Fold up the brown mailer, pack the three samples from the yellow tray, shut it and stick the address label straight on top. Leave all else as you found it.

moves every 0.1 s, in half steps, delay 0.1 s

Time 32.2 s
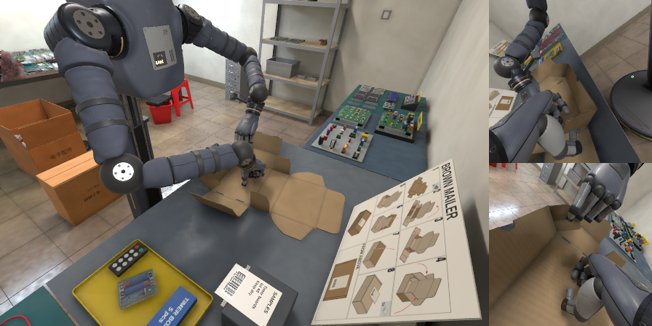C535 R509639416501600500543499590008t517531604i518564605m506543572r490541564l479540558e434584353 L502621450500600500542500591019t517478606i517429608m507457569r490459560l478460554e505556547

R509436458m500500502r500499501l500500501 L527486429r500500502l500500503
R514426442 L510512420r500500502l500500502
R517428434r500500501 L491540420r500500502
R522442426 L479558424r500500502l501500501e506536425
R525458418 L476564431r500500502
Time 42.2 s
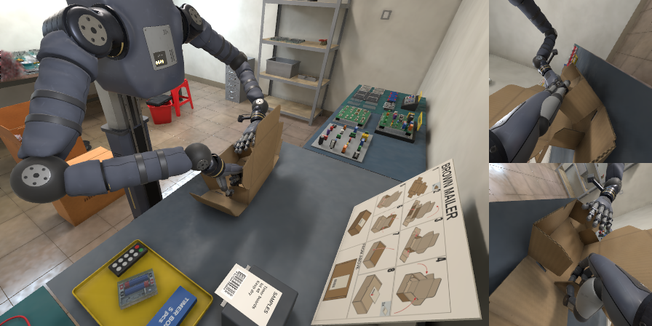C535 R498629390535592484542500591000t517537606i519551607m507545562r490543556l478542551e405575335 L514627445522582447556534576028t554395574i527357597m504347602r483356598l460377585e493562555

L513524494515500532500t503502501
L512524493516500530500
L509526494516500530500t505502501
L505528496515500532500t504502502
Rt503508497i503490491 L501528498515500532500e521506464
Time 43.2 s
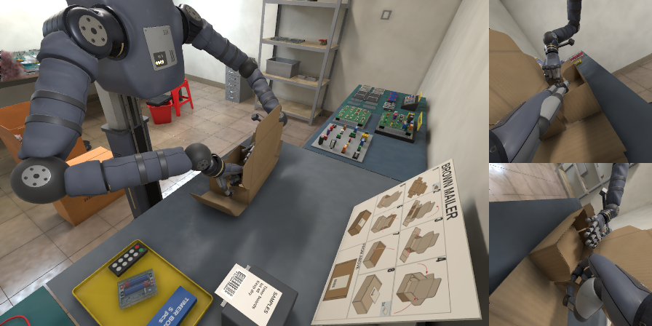C535 R498629390535592484542500591000t518537606i519551607m507545562r490543556l478542551e405575335 L514636443472592471535538586029t555395573i527357597m504347602r483356598l460377585e505565537

Lt504503502
Lt502502503
Rt502506498i502492494 Lt502502503
R502502501t501502499i501497498
R502500504t500499500i500501500m500500501 Lt503504503
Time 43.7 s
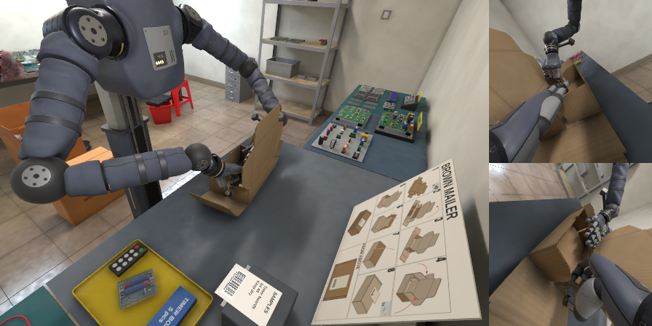C535 R498630390535592484542500591000t518537606i519551607m507545562r490543556l478542551e405575335 L514636443472592471535538586028t554395574i527357597m504347602r483356598l460377585e505565536

R503500507t500498500i500502500m500500501 Lt504504503
R504500508t500497500i499504500m500500499
R504498508t500495501i499504500m500500499 Lt507504502
R506496506t500489501i498513501m500500502r500500503l500500502
R500484507t499483502i498521501m500498508r500498506l500500503 Lt506504502
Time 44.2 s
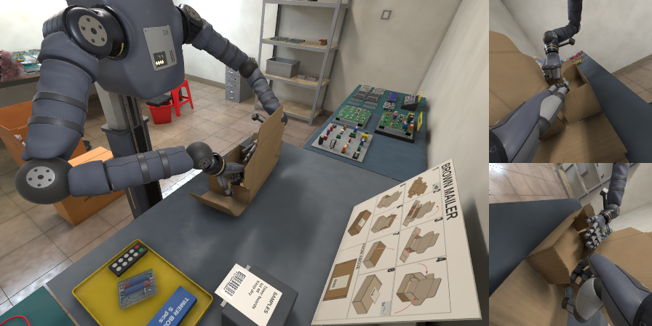C535 R498629391535592484542500591004t517531607i519556607m507545561r490543556l478542551e406576336 L514636443472592471534537586029t554396574i527357597m504347602r483356598l460377585e505565536

R494470506t498487501i498519501m500499507r500499503l500499503 Lt507504502
R489460505t498493500m500500506r500498505l501498506
R486452503t499499499m500500506r500499505l501497504 Lt507504503
R484446499l501499503
R484444499l500500502 Lt503503503
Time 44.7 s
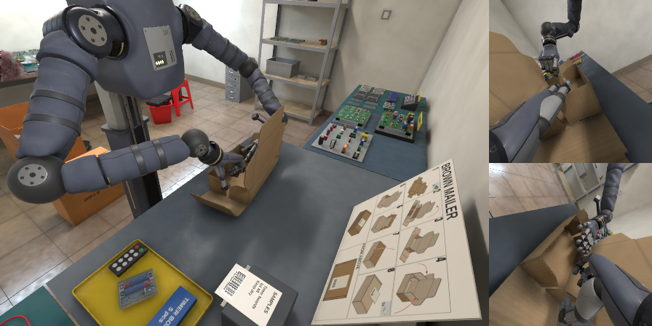C535 R496619392535592484542500591028t516517607i516577608m507544572r490540564l479539558e405574334 L514636443471592472534537586030t558397574i527357597m504347602r483356598l460377585e506565536

R484454499 Lt500502503l501500500
R488466500
R496480499 L490520508t501502503
hold
hold
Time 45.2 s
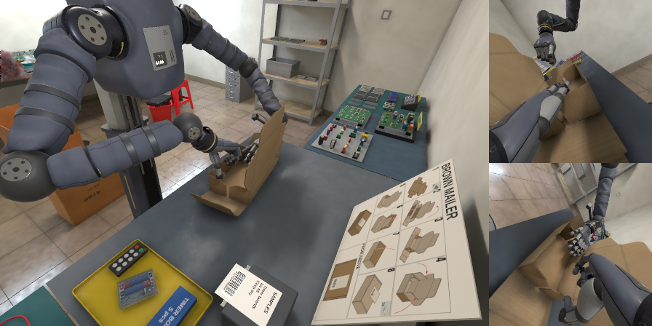C535 R492610392535592484542500591028t516517607i516577608m507544574r490541566l478539560e404569331 L514636443472592471534537586029t555396575i527357597m504347602r483356598l461377585e505565536

hold
Lt504503502l499501501
hold
R501498503
hold
Lt504503502
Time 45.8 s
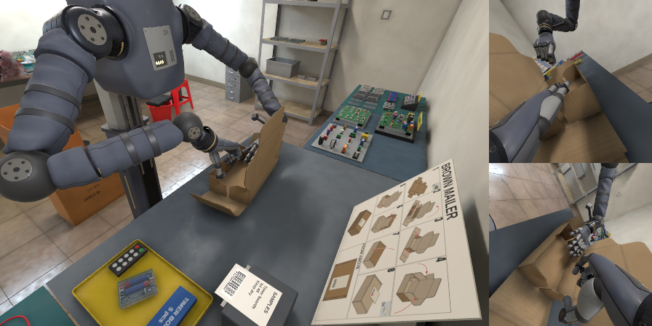C535 R492610392535592484542500591028t516517607i516577608m507544574r490541566l478539560e404569331 L514636443472592471535537586029t555396575i527357597m504347602r483356598l460377585e505565536

hold
Lt504503501
hold
Rt501498503i500503505m499500504 Ll501500500
Rt502492511i501511513m499502520 Lt507504502
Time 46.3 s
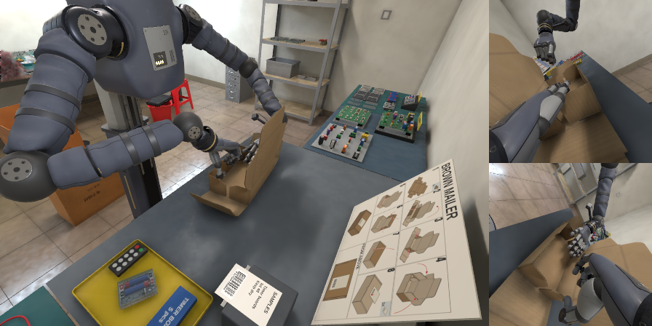C535 R492610392535592484542500591028t516517607i516577608m507544574r490541566l478539560e404569331 L514636443472592471534537586029t554396574i527357597m504347602r483356598l460377585e505565536

Rt502482516i502521516m498522541 Lt509504502
Rt499476512i504521510m500547545
Rt499480505i506515503m501551529 Lt505504503l500500501
Rt499490500i505506500m502540509 Lt501502503
Rt499496499i503503499m501522500 Lt500502504
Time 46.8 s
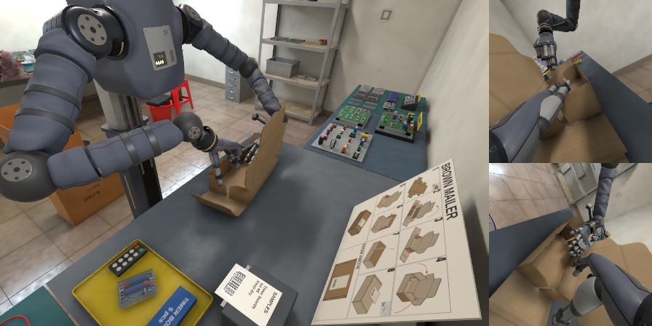C535 R492610392535592484542500591093t516490624i522604625m506591626r490541566l478539560e404569331 L514636443472592472534537586030t558397574i527357597m504347602r483356598l460377585e506565536

Ll500502502
Lt501502503l500503503
Rt499507501i501498500m500496500 Lt502503503l500502502
R494494494504500505500t499516501i501490500m500488500 Lt503503503l500499499
R489486483511500509500t500515501m500488500
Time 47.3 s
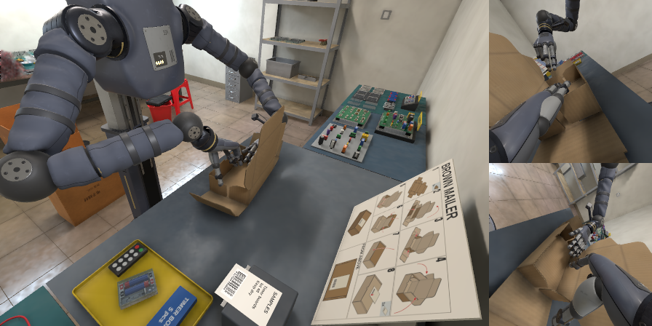C535 R492610392534593485542499591094t515493624i523599626m506604625r490541566l478539560e404569331 L514636443472592471535537586029t554396575i527357597m504347602r483356598l460379587e505565536

R484478473517498514500t500512500i500494499m500488500 Ll500499498
R480472465524498518500t500505500i500492499m500488500 Ll499499498
R479470460526498519500t500507500i500490500m500489500 Lt505503502
R479468460526498519500t500510500i500498500m500498500l501500499
R475472455527498520500t500502500i500499500m500498500l501500500 Lt505503502
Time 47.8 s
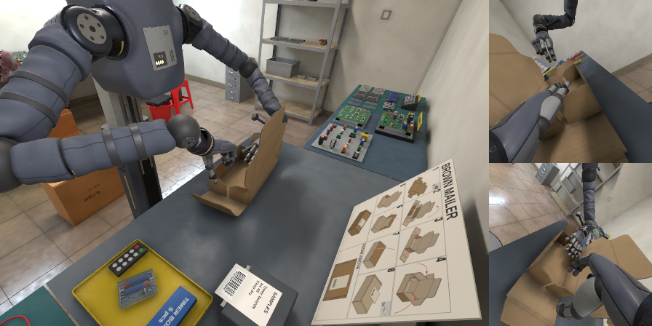C535 R486603384520598503542488590060t515509624i524584626m506584625r490541566l478539560e400559324 L514636443472592471535537586030t555396575i527357597m504347602r483356598l459377584e505565536

R470476447527496518500t500506500i500496500m500495500 Lt503503502l501500501
R465492434522498510500t501517498i499488499m500488498r500500498l500500498 Lt505504502
R461510421516500501500t500499500i500500499m500499500r500500501l500499500 Lt504503502
R459520418514500497500i500502500l500500501 Lt503502501l500502502
R460522419512500496500 Lt501501501l500503503
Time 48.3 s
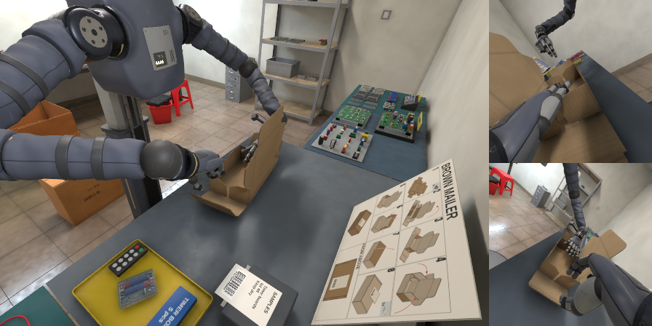C535 R477600367512596523542474587045t515519624i523580625m506579625r490540565l479539559e389547321 L514636443472592471535537586030t556397575i527357597m504347602r483356598l460376584e505565537

R465534426511500495500 Lt503502501l500502501
R471550438511498495500e491502503 Lt504503501l500500499
R484570466509498497500 Lt505503501
R497584493508500496500 Lt504503502l500501500
R503578507507500497500 Ll500500501
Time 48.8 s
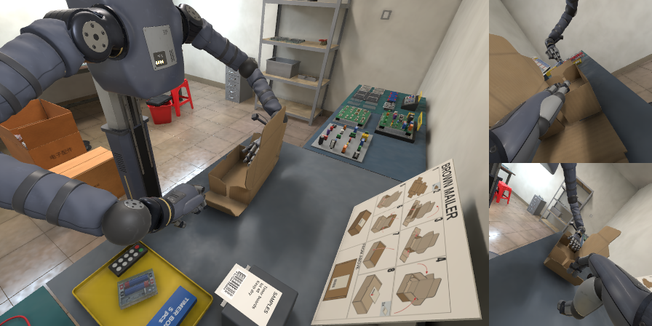C535 R469614351516593534540463584055t515512625i524582625m506582625r490541566l479539560e384546322 L514636443472592471534537586029t555396574i527357597m504347602r483356598l460378585e505565536

R503556507504500498500 Lt504503502l500499500
R501530506 Lt504503502
hold
R502500501 Lt504503503
hold
hold
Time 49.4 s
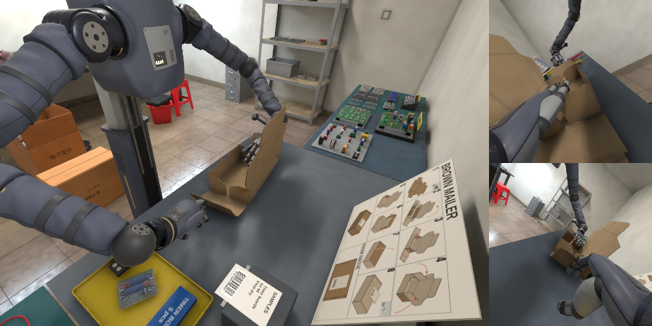C535 R470625353518591536540460582055t515512625i524582625m506582625r490541566l479539560e386556326 L514636443472592471534537586029t555396574i527357597m504347602r483356598l460377585e505565536

hold
R507504512504500498500
R513510528509500497500
R519516544516500494500
R522516553521500490500
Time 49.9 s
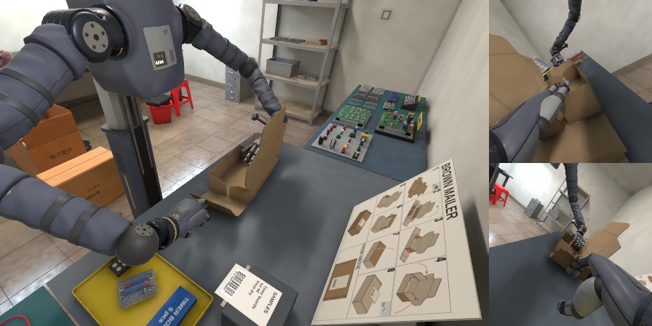C535 R471626355519590539539456581055t515512625i524582625m506582625r490541566l479539560e387559327 L514636443472592471535537586030t556396574i527357597m504347602r483356598l460377585e505565536

R524510551526500486500 Lt502502503
R523502549532500485500
R521498545533500486500e518546531 Lt503503503
R520494542532500485500e518542531
R522490546529500485500e517540533 Lt504503502
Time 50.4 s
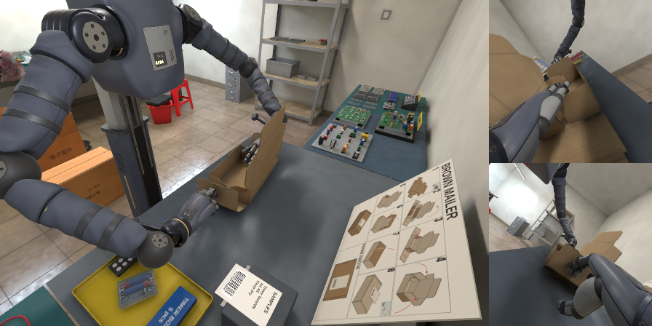C535 R477627370529574561532432566054t515512625i524581625m506582625r490541566l479539560e391573335 L514636443472592471535537586029t555396575i527357597m504347602r483356598l460377585e505565536

R525488553525500488500e515544539
R527482554514500493500i500502500e509538537 Lt505503501l501501501
R526478555506500499500
R527476554
R525474553497500501500 Lt504503502
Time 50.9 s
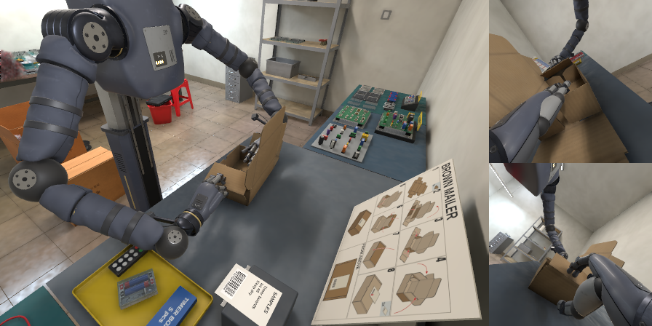C535 R484621383536557574525418552055t515512625i524582625m506582625r490541566l479539560e394583344 L514636443472592471535537586029t555396574i527357597m504347602r483356598l461378586e505565536

R523474549491500503500
R521478545485500509500 Lt503502502
R517488533475500512500 Lt505503502l499500500
R510498521470500513500e511468464 Lt504503502
R508504513468502515500e514462461
